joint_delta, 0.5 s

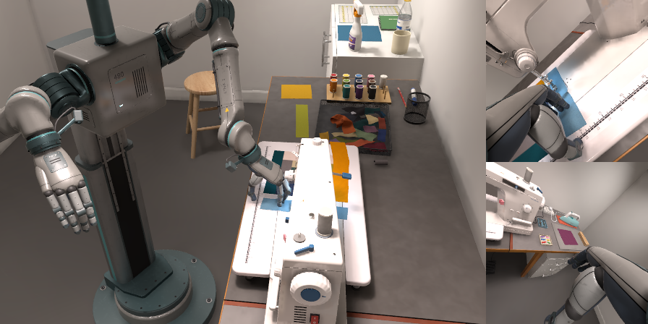R joints 149 101 61 120 -71 -109 68, 449 -418 1085, 0 0 -100, 97 -26 0, 93, tips 15 -10 122, 21 103 119, 4 105 123, -13 105 119, -28 101 98. L joints 127 -3 27 94 -69 -47 122, 579 54 848, -9 -4 -100, -89 -45 10, 62, tips 15 -10 122, 21 -85 123, 4 -90 123, -13 -85 119, -28 -86 105. Torso joints 786. Camera 1177 -760 1709, -52 62 -58, 78 62 -4

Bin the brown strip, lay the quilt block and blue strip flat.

R500503500501499500499500 L585488532596517481554499t500501500m500504500r500500500l500500500
